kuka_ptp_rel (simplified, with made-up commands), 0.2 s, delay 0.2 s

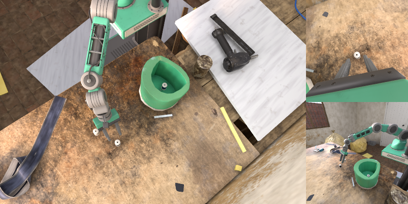R joints -43 63 6 48 -22 38 158, 521 581 89, 6 47 -88, 99 -13 0, 48. Torso joints 536. Camera 605 836 1323, -26 -21 -94, -79 61 8

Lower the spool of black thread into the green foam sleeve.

PTP_REL {A1 -0.60, A2 7.21, A3 -2.80, A4 -6.61, A5 -0.36, A6 1.95, A7 1.41}
